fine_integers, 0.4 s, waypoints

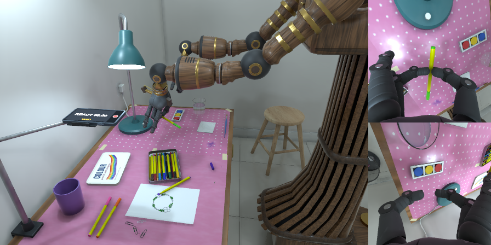R 666 -150 111, 11 45 -89, -6 89 44, 20, tips 0 -20 129, 23 102 129, 0 18 130, -23 102 129. L 690 113 105, 13 -30 -95, -47 -86 21, 2, tips 0 13 130, 23 -78 145, 0 -7 130, -23 -84 143. Camera 386 1080 625, 18 -86 -48, -98 -19 -4
66567,-15000,11119,-556,29336,6950,1977,0,-1990,12886,2303,10234,12912,0,1757,13050,-2303,10234,12913,68976,11313,10457,27815,-6709,2867,228,0,1283,12954,2303,-7832,14522,0,-715,13021,-2303,-8395,14312

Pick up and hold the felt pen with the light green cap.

63240,-8746,13335,-1005,27325,10753,1962,0,-1967,12881,2303,10222,12887,0,1780,13062,-2303,10222,12887,70911,4183,12333,27011,-2892,3087,0,0,802,12624,2303,-7957,14458,0,-48,12617,-2303,-8881,13947
